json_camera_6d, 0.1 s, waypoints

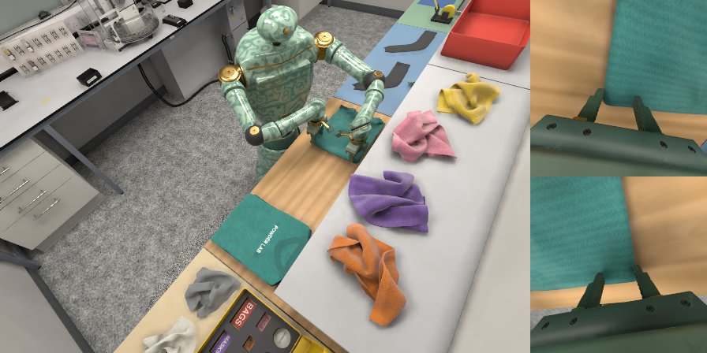R 263 -201 1315, 19 46 87, -60 76 -27, 52. L 421 -104 1227, 20 45 87, 60 -76 26, 52. Base. Camera 1054, -12 -55 -82
{"right": {"position": [0.263, -0.201, 1.315], "rotation": [0.779, 0.467, -0.419, -0.597, 0.757, -0.266], "gripper": 0.052}, "left": {"position": [0.421, -0.104, 1.227], "rotation": [-0.777, -0.467, 0.421, 0.597, -0.759, 0.259], "gripper": 0.052}, "base": [0.000, 0.000, 0.000]}

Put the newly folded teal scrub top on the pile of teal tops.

{"right": {"position": [0.262, -0.199, 1.315], "rotation": [0.779, 0.466, -0.420, -0.595, 0.761, -0.260], "gripper": 0.052}, "left": {"position": [0.422, -0.102, 1.227], "rotation": [-0.776, -0.464, 0.427, 0.598, -0.757, 0.263], "gripper": 0.052}, "base": [0.000, -0.001, 0.000]}
